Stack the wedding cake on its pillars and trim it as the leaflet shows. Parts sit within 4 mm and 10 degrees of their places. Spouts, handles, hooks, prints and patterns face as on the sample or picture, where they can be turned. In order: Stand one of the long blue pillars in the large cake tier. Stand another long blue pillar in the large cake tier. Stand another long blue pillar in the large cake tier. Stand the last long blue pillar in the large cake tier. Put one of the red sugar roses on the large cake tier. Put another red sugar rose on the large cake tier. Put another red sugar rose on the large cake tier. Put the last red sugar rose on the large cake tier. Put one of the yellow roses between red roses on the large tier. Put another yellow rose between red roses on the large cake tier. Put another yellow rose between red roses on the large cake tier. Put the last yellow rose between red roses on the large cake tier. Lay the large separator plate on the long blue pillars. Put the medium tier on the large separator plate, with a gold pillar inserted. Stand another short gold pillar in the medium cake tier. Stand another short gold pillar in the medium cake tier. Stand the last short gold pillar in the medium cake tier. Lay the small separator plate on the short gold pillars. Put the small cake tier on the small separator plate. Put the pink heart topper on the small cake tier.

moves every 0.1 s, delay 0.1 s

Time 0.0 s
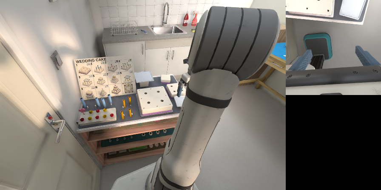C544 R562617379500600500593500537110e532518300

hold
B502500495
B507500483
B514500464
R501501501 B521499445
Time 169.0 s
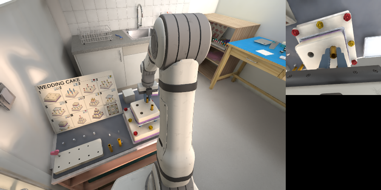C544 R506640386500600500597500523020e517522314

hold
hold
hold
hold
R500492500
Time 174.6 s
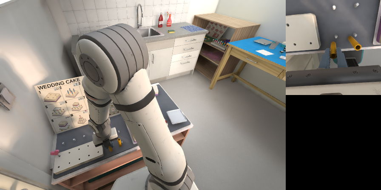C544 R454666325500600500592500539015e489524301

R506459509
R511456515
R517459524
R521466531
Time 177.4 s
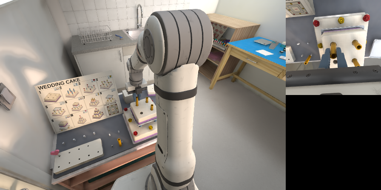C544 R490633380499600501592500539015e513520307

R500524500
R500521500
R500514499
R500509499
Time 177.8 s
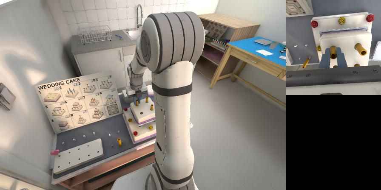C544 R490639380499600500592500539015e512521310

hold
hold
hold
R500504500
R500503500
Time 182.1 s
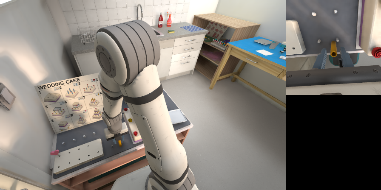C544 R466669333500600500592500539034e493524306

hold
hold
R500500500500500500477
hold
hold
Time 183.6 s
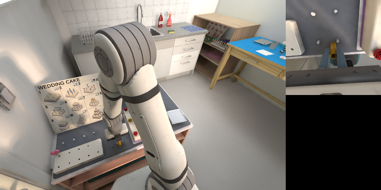C544 R466670333500600500592500539014e491525308

R500482500
R501472499
R501465500
R502458502
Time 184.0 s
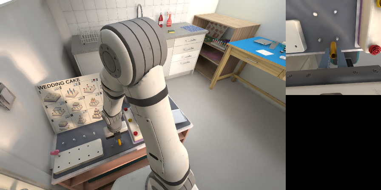C544 R466663333500600500592500539014e497522302

R505453504
R511453509
R516456515
R521461520
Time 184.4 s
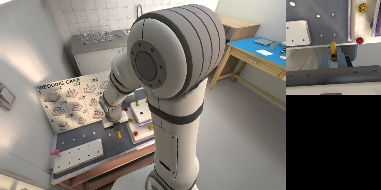C544 R469641336499600500592501539014e514516286

R525466525
R530473529
R533479531
R534482533
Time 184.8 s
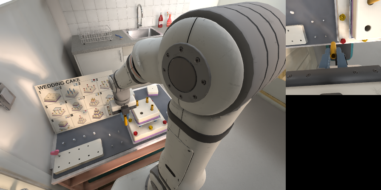C544 R479628346499600499592501539014e519515282

R534485533
R532493531
R527501527
R516509517
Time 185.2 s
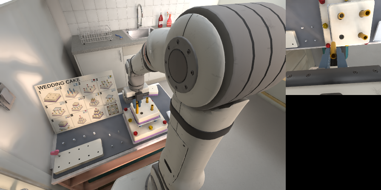C544 R493622360499600499592501539014e520515284

R505514506
R500510500
hold
hold
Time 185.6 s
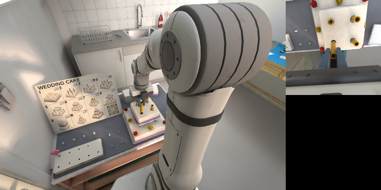C544 R498626364500600499592500539014e519516289

R500500500
R500501500
R500505500
R500509500
R500510500
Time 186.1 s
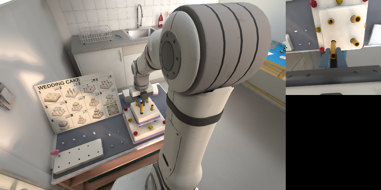C544 R497627364500600500592500539014e519516290

R500508500
R501509499
R501512499
R500518500
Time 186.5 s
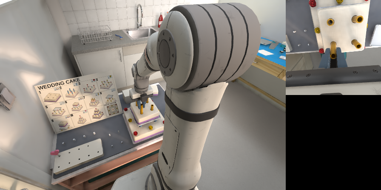C544 R498631364500600500592500539014e518516293

R500521500
R500521500
R500518500
R500512500
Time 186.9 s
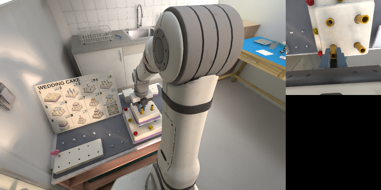C544 R498638364500600500592500539014e517517297

hold
hold
R501502500
R501501501
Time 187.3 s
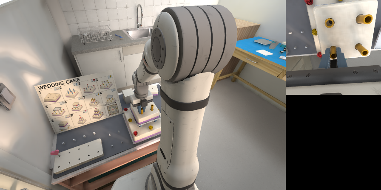C544 R498640364500600500592501539014e517517298

hold
R501500501500500500519
hold
hold
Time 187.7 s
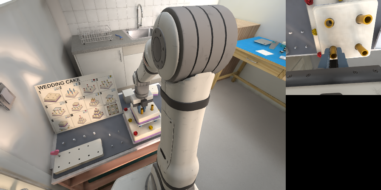C544 R498640364499600499592501539022e517518298

hold
hold
R500500500
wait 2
R500491499
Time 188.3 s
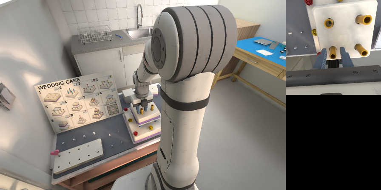C544 R498640364499600500592501539033e517518298

R500480499
R501469500499500502500
R505464501498501505500
R518468505497502510500
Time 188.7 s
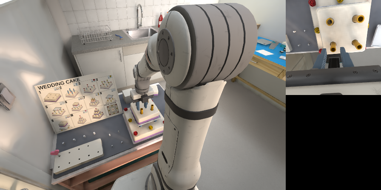C544 R499628364496600498592504538033e519516290

R532479508495503514500
R541498512495503513500
R544514513496502511490
R544523512497502510500
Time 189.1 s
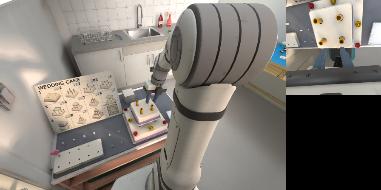C544 R515625368476597492591525534033e524517295

R544525512497502509500
R544526512497502509500
R544526513497502508500
R544526512497502508500
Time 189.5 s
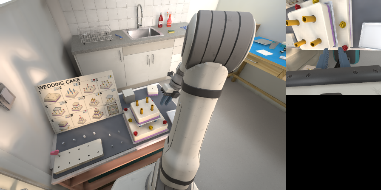C544 R532635373464593489588538530023e531520308

R544525512497502509500
R544525512497502509500
R544525512497502508500
R543526511497502508500
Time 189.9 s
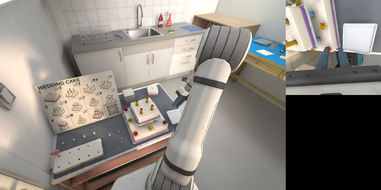C544 R551646379451586486582551525023e546530324

R542526511497502509500
R539527511497502509500
R534527510498502508500
R523523506498501506500
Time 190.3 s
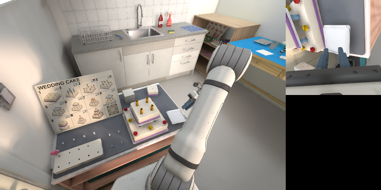C544 R569658384439578484575563520023e564546336

R512517503499501504500
R504509502
hold
R500500500
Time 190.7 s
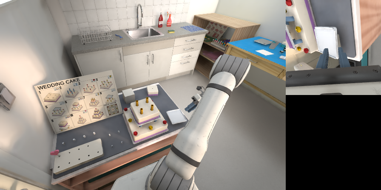C544 R574664385435574484572567518023e571556341

hold
R500500500499500501500
R500503500498500506500
R501506500497500512500
R502508500496500515500
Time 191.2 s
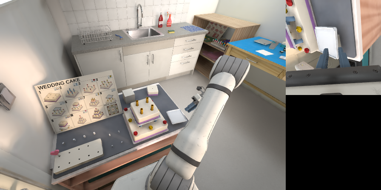C544 R574664385432571483569570517023e573558342

R501508500496500516500
R499509499497500516500
R499509499497500516500
R497509499496500515500
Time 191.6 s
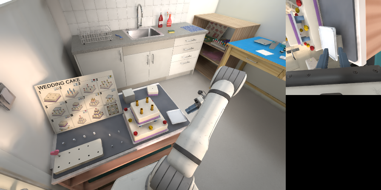C544 R574668385418553479551585513023e580572346

R494510499496500514500
R490508497498500509500
R487506496499500504500
R487504497
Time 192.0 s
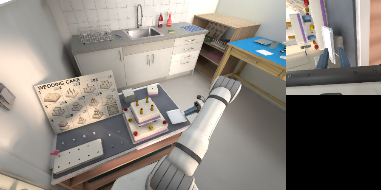C544 R572672384409535477534594509023e584583349

R490504498
R495502499
hold
hold
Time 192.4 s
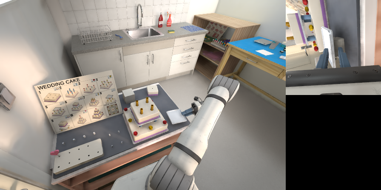C544 R567674383409534476533594508023e583583350

R500500500500500500476
hold
hold
hold
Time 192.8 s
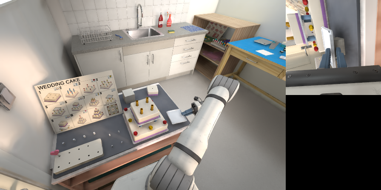C544 R567674383409534476533594508009e583583350

hold
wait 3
R500496499
R500492499
R500490500
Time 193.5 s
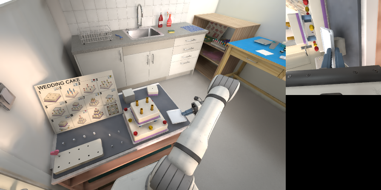C544 R567673383409534477533594508007e583582350

R500491500
R500494500
hold
hold
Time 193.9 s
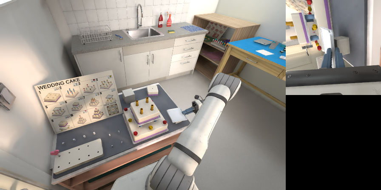C544 R567669383409534476533594508007e582580349

hold
R500491500
R500481500500499500500
R499468499500498499500
R495457499500498500500
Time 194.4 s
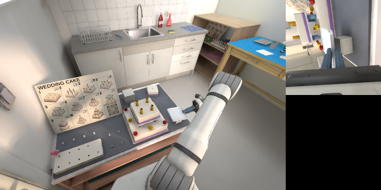C544 R567666383409534476533594508007e581577348

R489452499501497500500
R482452498500497500500
R473456498500497500500
R466461497500497500500
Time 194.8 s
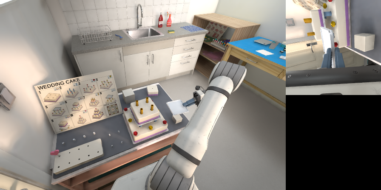C544 R561644383411535472534594510007e571558343

R460468497500497499500
R456473498500497500500
R454476497500497500500
R453477497500497500500
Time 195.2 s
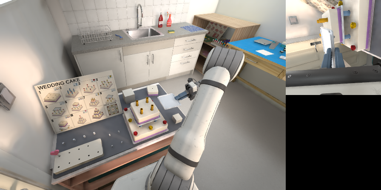C544 R546631382412536469534593512007e561548340

R453477497500497500500
R453479497500497500500
R453483497500497500500
R456489497501498500500
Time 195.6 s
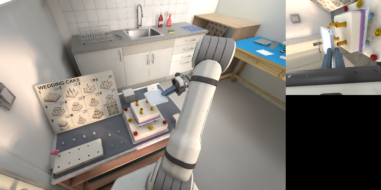C544 R522621380414537464534593514007e545537335

R472504498501498500500
R489518499500499500500
R498523501
R500519501
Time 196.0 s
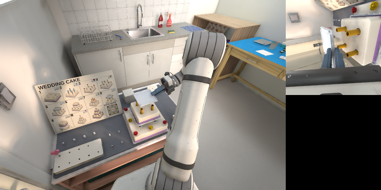C544 R512623379415538463534593515007e542537336

R500510500
hold
hold
hold
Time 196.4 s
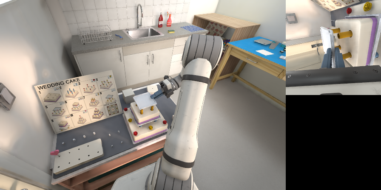C544 R512628379415538463534593515007e542539339

R501504500500499500500
R501508500
R500509500
R500507500500500499500
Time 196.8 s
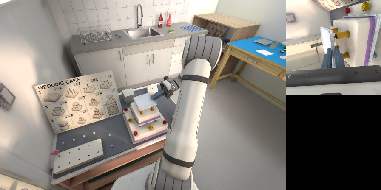C544 R512631379416538462534593515007e543540340

R500507500
R500507500
hold
hold
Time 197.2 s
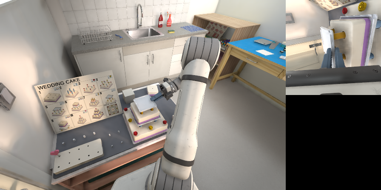C544 R512633379416538462535593515007e543542341

hold
R500501500500500500511
hold
hold
hold
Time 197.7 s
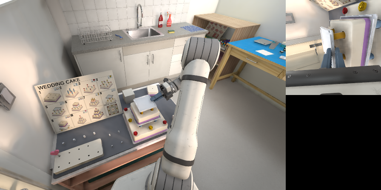C544 R512634379415538462534593515013e543542342

hold
hold
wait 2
R506497502
R512494505500500499500
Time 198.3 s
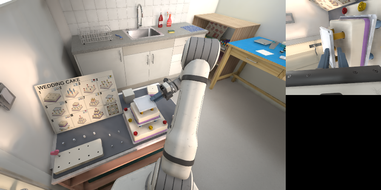C544 R513633380416538462535592515018e544542342

R514490507501500497500
R511489509502501495500
R506496518503503490500
R502506528504504486500
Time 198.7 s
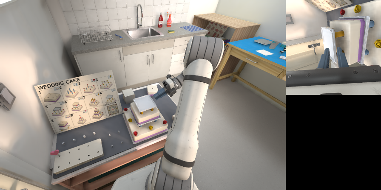C544 R517630383418544464541590517018e544541340

R500514535504504484500
R500519537504504483540
R501521539505505482540
R501522539505505482540
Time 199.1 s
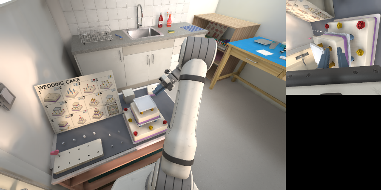C544 R518638401431568473565573519025e540543343

R501522539505505483540
R501522540505505483540
R502522540505505482540
R501522539505505482540
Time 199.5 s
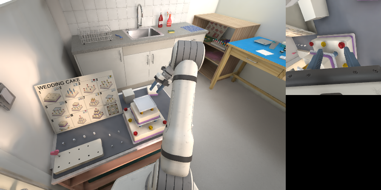C544 R518647418450585483583552518061e535548350

R502521539505504483540
R502521539505504483539
R502521539505505482500
R502521540505505482500
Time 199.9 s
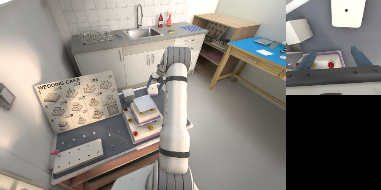C544 R519655433470595490594531516093e530555356

R503520540505504483500
R503520538505504484500
R502516529504504487500
R502511520502503491500
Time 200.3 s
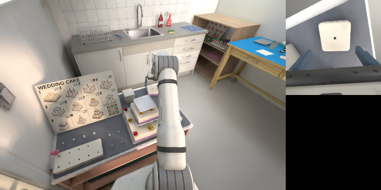C544 R520664450494600498599506511109e524567364

R501505510501501495500
hold
hold
hold
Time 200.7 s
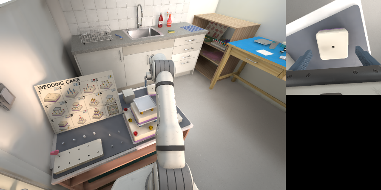C544 R520666454500600500600500509109e521573367

R500506500
R500511499
R500514499
R500515500
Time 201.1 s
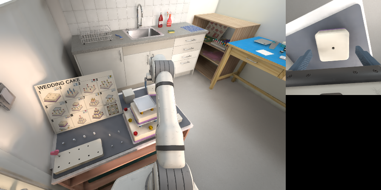C544 R520669454500600500600500509109e521574368

R499515500
R499514500
R500512499
R501510500
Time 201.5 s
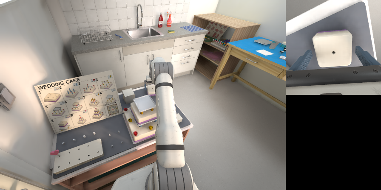C544 R520676454500600500600500509109e521577369

R500506500
hold
hold
hold
R501499500500500500478
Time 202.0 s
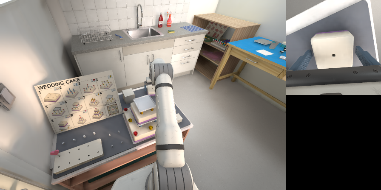C544 R520678454500600500600500509109e521579370

hold
hold
hold
hold
